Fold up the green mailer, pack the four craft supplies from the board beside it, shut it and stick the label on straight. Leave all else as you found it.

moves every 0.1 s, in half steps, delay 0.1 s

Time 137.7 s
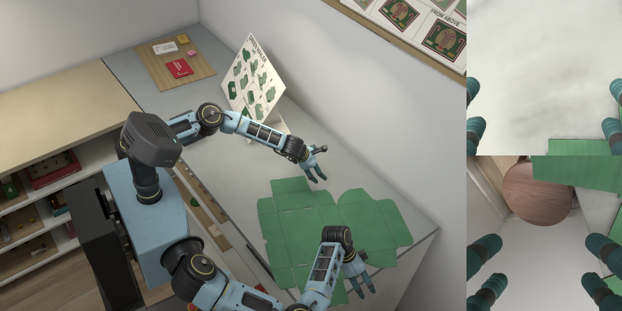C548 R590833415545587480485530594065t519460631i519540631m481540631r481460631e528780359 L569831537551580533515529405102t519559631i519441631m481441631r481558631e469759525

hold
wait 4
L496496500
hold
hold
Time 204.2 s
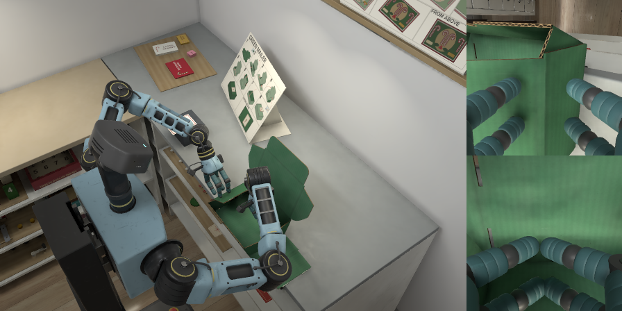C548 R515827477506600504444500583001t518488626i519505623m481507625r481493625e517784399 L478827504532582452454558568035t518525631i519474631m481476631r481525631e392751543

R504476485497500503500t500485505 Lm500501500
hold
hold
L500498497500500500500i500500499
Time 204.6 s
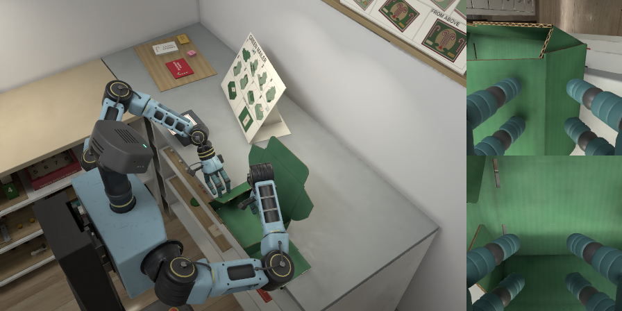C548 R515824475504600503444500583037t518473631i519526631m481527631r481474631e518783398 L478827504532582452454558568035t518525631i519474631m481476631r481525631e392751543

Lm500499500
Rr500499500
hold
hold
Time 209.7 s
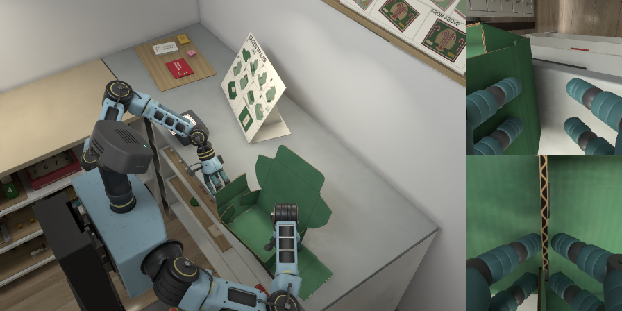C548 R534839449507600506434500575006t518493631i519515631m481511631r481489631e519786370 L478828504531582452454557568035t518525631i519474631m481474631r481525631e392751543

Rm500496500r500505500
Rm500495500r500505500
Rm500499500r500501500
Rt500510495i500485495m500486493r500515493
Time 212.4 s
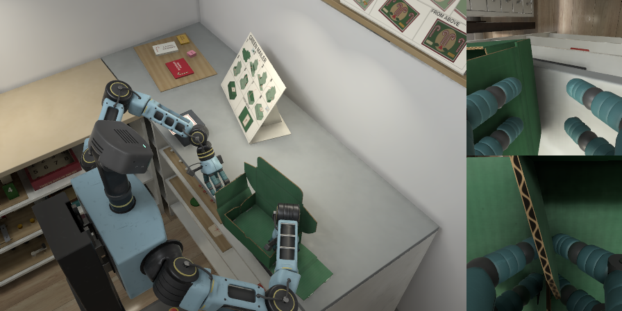C548 R532845451500600501434500575000t518498630i519513630m481508630r481493630e518788375 L478828504532582452454557568035t518525631i519474631m481474631r481525631e392751543

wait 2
R497506500494500495500
R496506502486500489500
R495506503483500483500
R493506505480502481500
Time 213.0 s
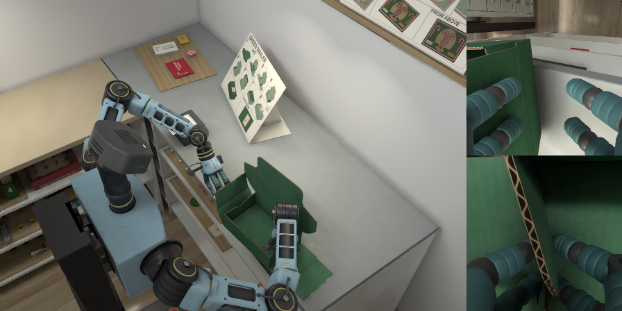C548 R532845451504600496434505575000t518497630i519512630m481507630r481492630e519788378 L478828504532582453454557568035t518525631i519474631m481474631r481525631e392751543

R495508503480502481500
R495508503478502482500i500497499
R495508503478500482500
R495508503481500482500
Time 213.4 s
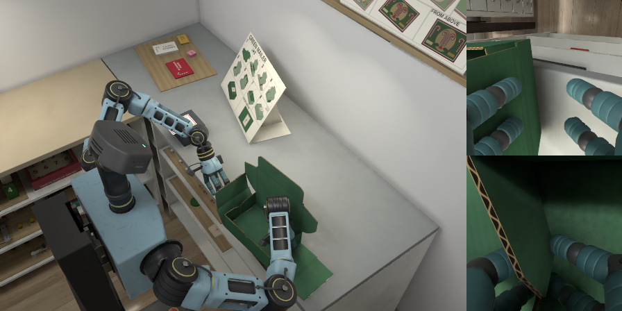C548 R532845452514598484436521574000t518496631i519511629m481506630r481491631e518788385 L478828504532582453454557568035t518525631i519474631m481474631r481525631e392751543

R494508501487500487500
hold
Ri500499501m500496499r500509497
R500506497498500499500
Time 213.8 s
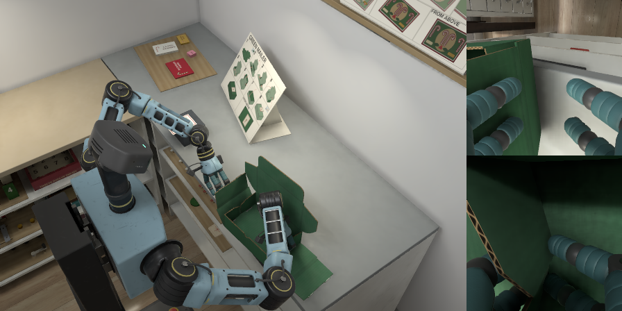C548 R531845452520595478437530572000t519495631i519510628m481506629r481490631e518788388 L478828504532582452454557568035t518525631i519474631m481474631r481525631e392751543

hold
hold
hold
L497500495489494491500
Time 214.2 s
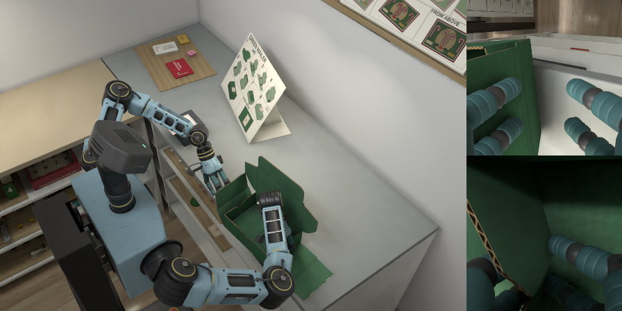C548 R531845452520595477437531572000t519495631i519510628m481506630r481490631e518787388 L478828504532582452454557568035t518525631i519474631m481474631r481525631e392751543

L493500489477488481500
Rt500507497i500500501r500510496 L489500485466482475500
L490498484463482472500
L501494477468486473500
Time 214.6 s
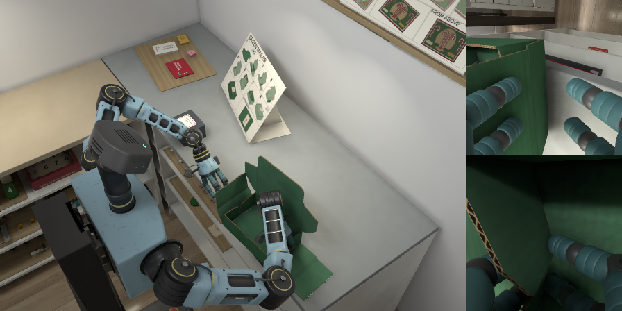C548 R531845452520595477437531572000t518495631i519510628m481506630r481490631e518787388 L477827501545569444457572554034t518525631i519474631m481474631r481525631e384757543

L514490470472490477500
L526488462475494480500
L531486459478498482500
L534488458485498487500
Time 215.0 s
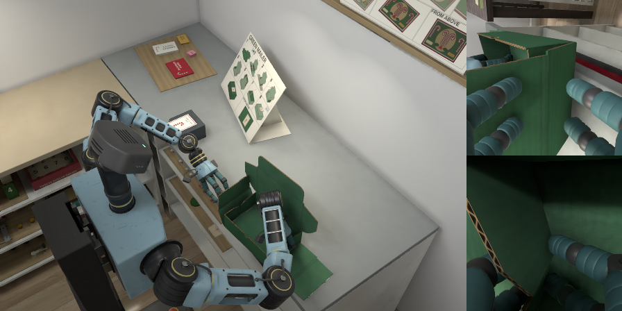C548 R531845452520595477437531572000t518495631i519510628m481506630r481490631e518787388 L480825496555554436464584541034t518525631i519475631m481475631r481525631e382762543

L533490460
Ri500501502m500497499 L533494460500500500500
L532496461508500506500
L526498465522502518500
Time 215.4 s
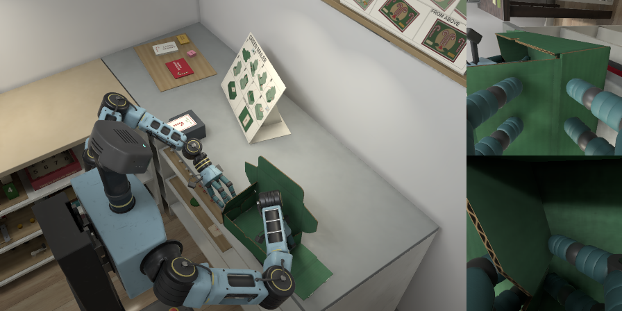C548 R531845452520595477437531572000t518495631i519510629m481506630r481491631e518787388 L486824489556552435466586539034t518525631i519475631m481474631r481525631e389763544

L521500471534500528500
L518504478542500534500
L514506486543498536500
L509506492532498527500e587404460
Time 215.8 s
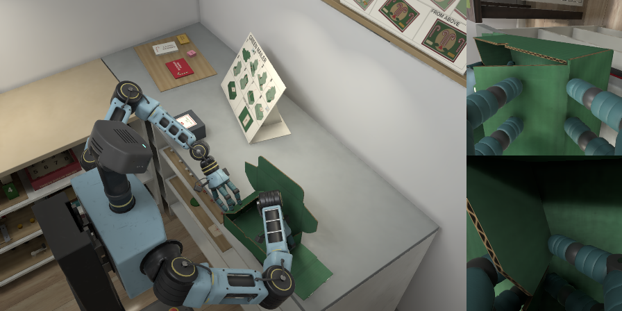C548 R531845452520595477437531572000t518495631i519510629m481506630r481491631e518787388 L489825485546572447453570554034t518525631i519475631m481474631r481525631e405745541

hold
L501502498508500506500
Li500500499
L500500500
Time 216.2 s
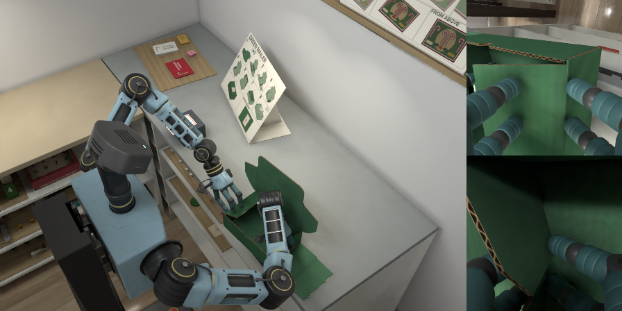C548 R531845452520595477437531572000t518495631i519510629m481506630r481491631e518787388 L489826485541578453449562559035t518525631i519474631m481474631r481525631e410738538

hold
L503506497509500508500
L505514494520500519500i500500501
L508520491533500529500m500501500
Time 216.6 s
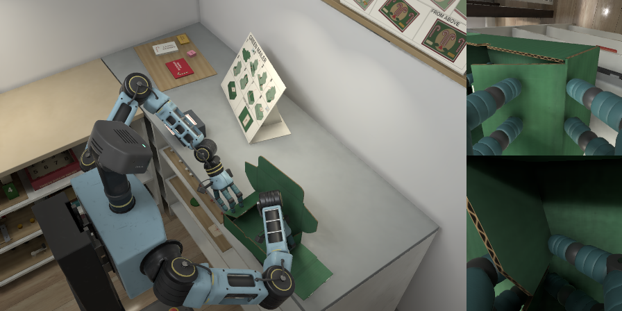C548 R531845452520595477437531572000t518495631i519510629m481506630r481491631e518787388 L489826485538582456447558562035t518525631i519474630m481473631r481525631e414735536

L508522491540498536500
Rt500507496r500511495 L506524492545498537500m500503500
L505526494545500537500i500501500
L504522495537500530500
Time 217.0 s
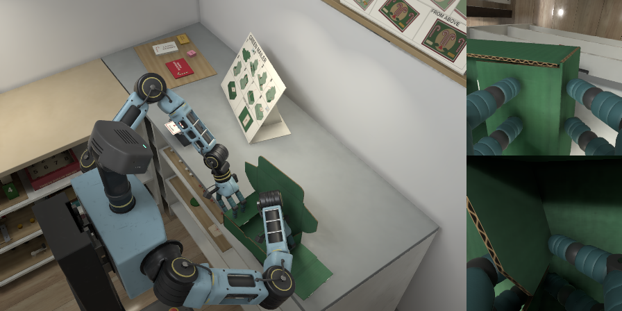C548 R531845452520595477437530572000t518495631i519510629m481506630r481491631e518787388 L490831484519596478437530572035t518525631i519474631m481474631r481525631e430724520

L501514496m500502500
L500506497i500501500
hold
hold
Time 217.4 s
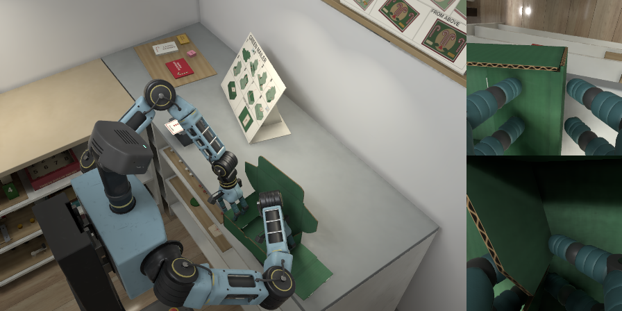C548 R531845452520595477437530572000t518495631i519511629m481506630r481491631e518787388 L490832484512598487435517574034t518525631i519475631m481475631r481525631e435723514

L500518500503500503500
L500532500505500507500
L497542500m500500501
L497542500m500499501
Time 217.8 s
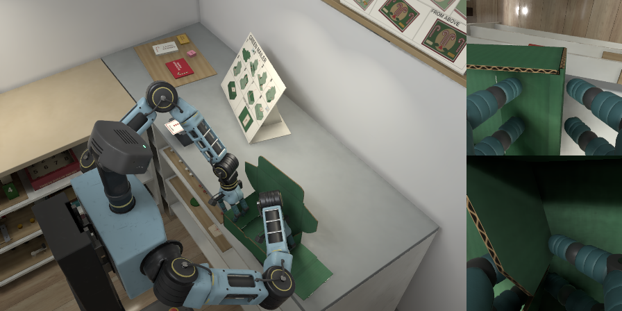C548 R531845452520595477437530572000t518495631i519511629m481506630r481491631e518787388 L490836484509599489435514574034t518525631i519475631m481475631r481525631e438725512

L496530502
hold
hold
hold
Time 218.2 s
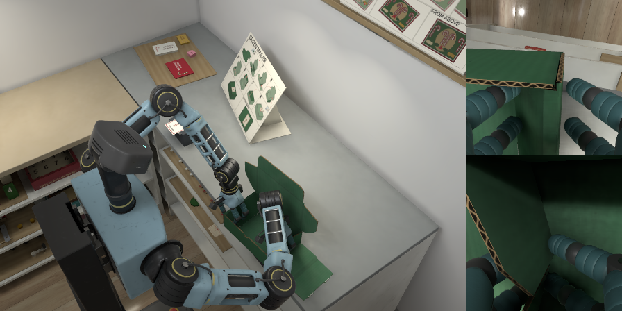C548 R531845452520595477437530572000t518495631i519511629m481506630r481491631e518787388 L490839484509599489435514574035t518525631i519474631m481474632r481525631e440727511

Lm500502499
hold
L497502500502500501500t500495500r500495500
L496504502i500501500
L496506502503500503500m500501500
L497506503503500503500t500495500r500496500
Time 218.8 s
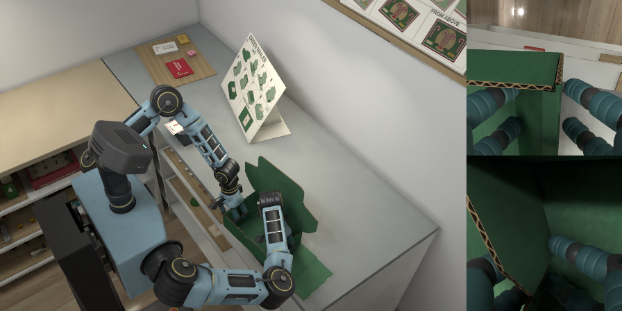C548 R531845452520595477437530572000t518495631i519511629m481506630r481491631e518787388 L490840485508599490435513574031t518521631i519474631m481474631r481522631e440727511

L497506503505500504500t500495500r500496500
L496506505505500504500r500496500
L495506503505500504500t500501500r500496500
L496506502r500496500
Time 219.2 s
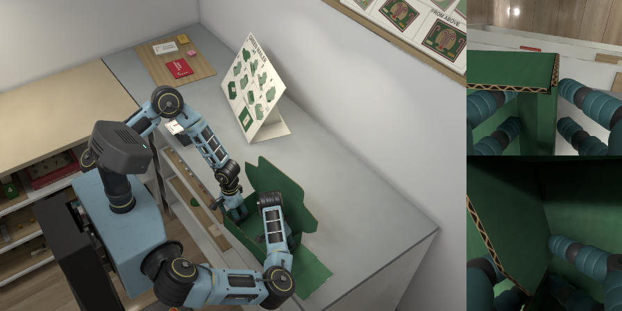C548 R531845452520595477437530572000t518495631i519511629m481506630r481491631e518787388 L489841485506599492434510575027t518517631i519474631m481474631r481518631e441727510

L497506503503500503500i500501500r500496500
L496506505505502504500r500496500
L496506505r500496500
L495506503505500504500i500501500r500495500e506508499
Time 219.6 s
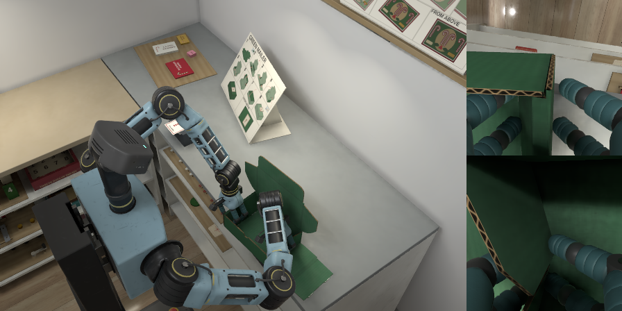C548 R531845452520595477437530572000t518495631i519511629m481506630r481491631e518787388 L489841486505600494434508575030t518519631i519474631m481473631r481514631e442727509

L496506502t500495499i500508498m500508498r500494498
L496506502503500503500t500486494i500524492m500524492r500480490
Lt500477489i500538483m500538483r500469480
Lt500479489i500540480m500540480r500466476
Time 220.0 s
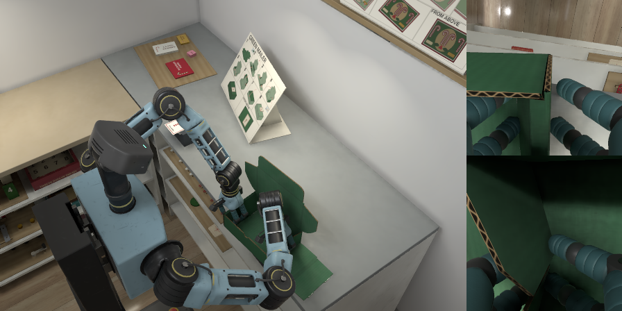C548 R531845452520595477437530572000t518495631i519511629m481507630r481491631e518787388 L489842486504600496434506575020t518512629i519476631m481476631r481511631e442728509

Lt500483491r500466476
Li500527486m500527486
Lt500488494i500523488m500522488r500471479
Lm500523488
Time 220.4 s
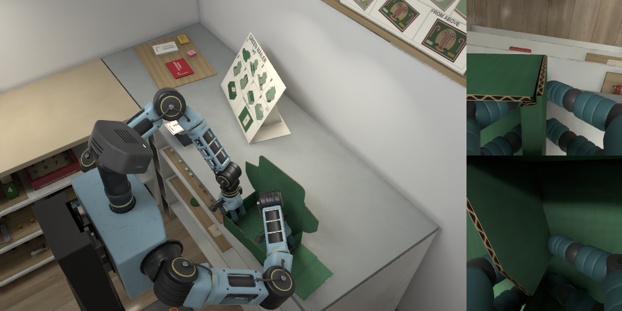C548 R531845452520595477437530572000t518495631i519510629m481506630r481491631e518787388 L488843486503600496434505575003t518507626i519487628m481487628r481506628e443728509

hold
hold
Rt500504499i500501501m500498500r500505498
R498506499t500501500i500501500m500500501r500499500
R498504499t500498500i500502500m500502500r500498500
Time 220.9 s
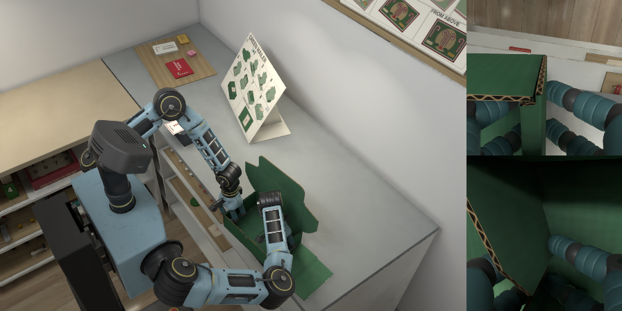C548 R531845452520595477437530572000t518494631i519510629m481506630r481490631e518787388 L488842486503600496434505575003t518506626i519487628m481487628r481506628e443728509

R498502499t500496499i500505500m500505500r500496500
R498500499t500487499i500513501m500513500r500491499
R497492497t500477499i500531502m500529501r500477499
R494464501t500470500i500546501m500543499r500472499
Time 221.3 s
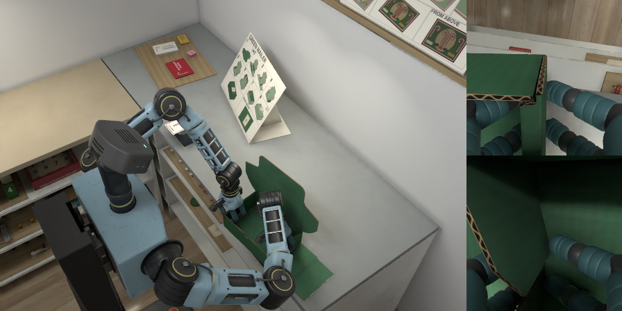C548 R531845452520595477437531572018t518482631i519516628m481513629r481481631e518787388 L488842487503600496434505575003t518506626i519487628m481487628r481506628e443728509

R491434505i500548498m500543497r500478499
R490408510i500541495m500528498r500489500e518454510
R487400513502500501500i500505500m500503501r500496500e524434512
R484410523511500509500i500486502m500492502e522434511
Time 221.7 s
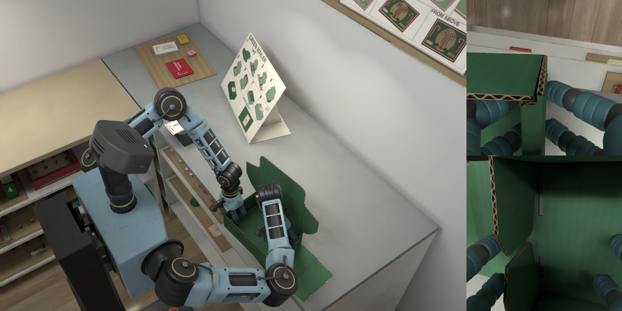C548 R530832453521595478437530572086t518460631i519562627m481551629r481460631e521781389 L489842486503600496434505575003t518506626i519487628m481487628r481506628e443728509

R477432538522500518500i500479504m500490502
R469462557534500531500t500503500i500492502m500493501r500504500
R462488575545498540500t500508500i500490502m500488501r500512500
R457504587557498547500t500501500i500497500m500497500r500502500
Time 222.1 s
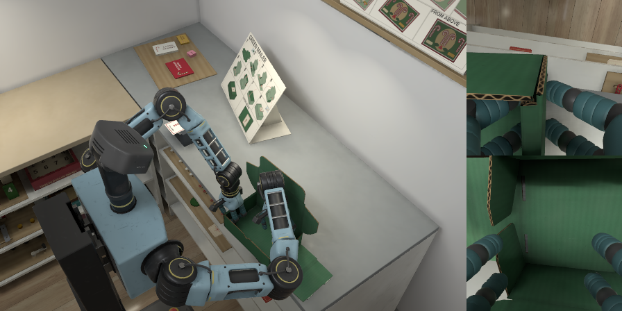C548 R525824462507600494434509575067t518463631i519545631m481540631r481463631e522777389 L489842486503600496434505575003t518506626i519487628m481487628r481506628e442728509

R453512596563498552500t500497500i500495500r500497500
R450514599568498553500t500495500m500503500
R447516599568498553500i500498500
R442518592563500549500
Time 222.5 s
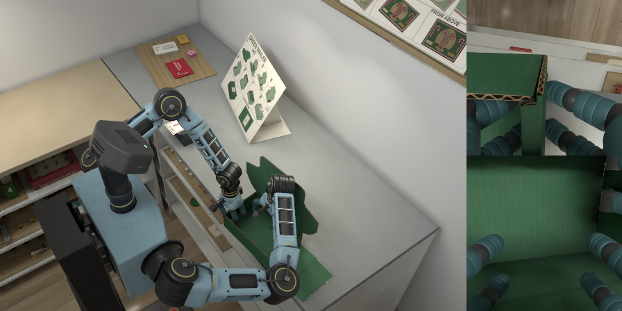C548 R517826479477593529437463569065t518460631i519541631m481539631r481461631e519785388 L489842486503600496434505575003t518506626i519487628m481487628r481506628e442728509

R443518582555500543500
R456512554538502529500
hold
R491502508
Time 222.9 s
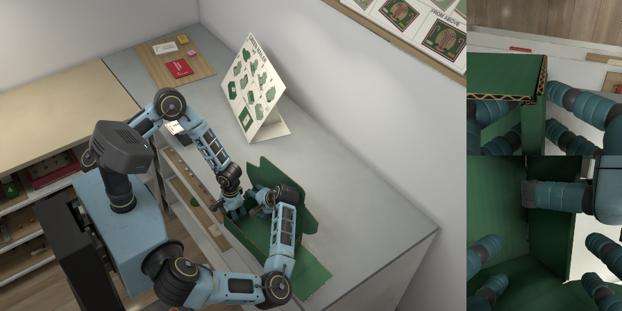C548 R509828490460577550448437557064t518460631i519540631m481540631r481460631e515793388 L489842486503600496434505575003t518506626i519487628m481487628r481506628e442728509

R497500500
hold
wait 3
R496500502
R494500501500498500500
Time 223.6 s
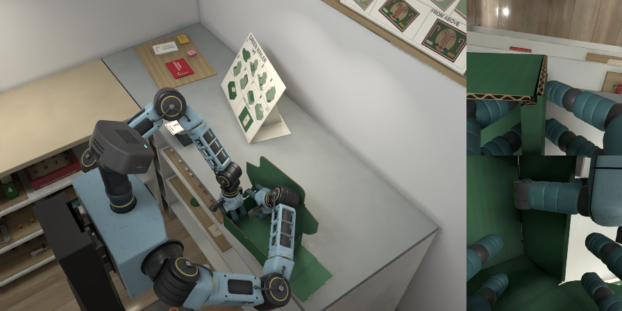C548 R509828490460576551448436556064t518460631i519540631m481540631r481460631e515793388 L489842486503600496434505575003t518506626i519487628m481487628r481506628e442728509

hold
hold
hold
R501514498500502500500
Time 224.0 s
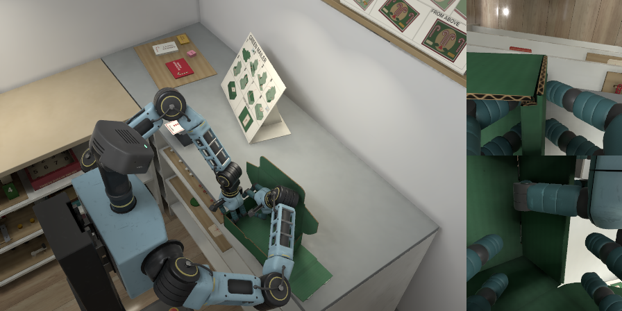C548 R508828491460576550448436556064t518460631i519540631m481540631r481460631e515793388 L489842486503600496434505575003t518506626i519487628m481487628r481506628e442728509

R504528495500504500500
R502534494
R501530496
R500526497
